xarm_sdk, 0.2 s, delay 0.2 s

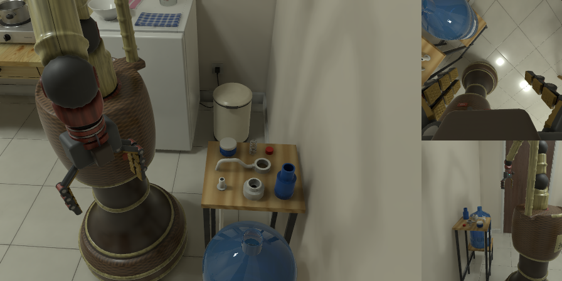R 519 -197 282, 0 0 -100, 1 -100 0, 132. Base. Camera 1001 -329 853, -55 48 -69, 66 75 -1
arm.set_servo_cartesian([518.5, -196.9, 281.5, -179.9, 0.2, 0.6])
arm.set_gripper_position(850)
base.move(0.0, 0.0, 0.0)

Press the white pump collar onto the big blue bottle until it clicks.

arm.set_servo_cartesian([533.7, -111.4, 253.6, -179.8, 0.1, 5.2])
arm.set_gripper_position(531)
base.move(0.2, 0.0, 0.0)
